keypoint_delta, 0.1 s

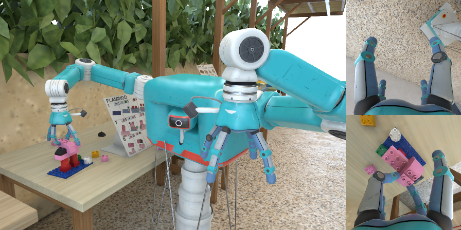R -438 357 990, 1 100 0, -38 0 -92, 25, tips 0 -19 122, 77 0 121, 0 20 123, -76 0 122. L 121 209 459, 0 100 0, -70 0 72, 126, tips 0 73 123, 73 0 123, 0 -73 123, -73 0 123. Base. Camera 482, 0 24 97, 100 -1 0

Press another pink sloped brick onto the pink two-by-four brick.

R500504500496501487507501515t500524486i498500501m500465475r500500500 L500500500 B500500500
